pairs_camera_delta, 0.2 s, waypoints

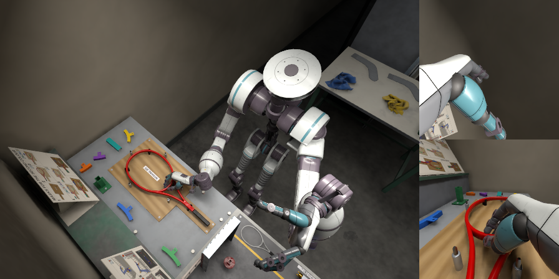R -254 298 1659, -62 61 49, -65 -75 12, 5, tips 23 50 152, 30 75 154, 5 76 155. L 136 240 680, -98 -9 -18, 4 -96 28, 119, tips 21 14 152, 30 -130 154, 6 -130 154. Base. Camera 1596, 5 -56 -83

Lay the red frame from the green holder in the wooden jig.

R: position x=+1 y=+2 z=+2 rotation rx=-0.5 ry=-0.1 rz=+0.1 grip=-5 thumb thumb_x=+4 thumb_y=+25 thumb_z=-11 index index_x=-1 index_y=-18 index_z=-7 middle middle_x=+1 middle_y=-9 middle_z=-4 | L: position x=+0 y=+0 z=+0 | base forward=+0 left=+0 turn_left=+0.0
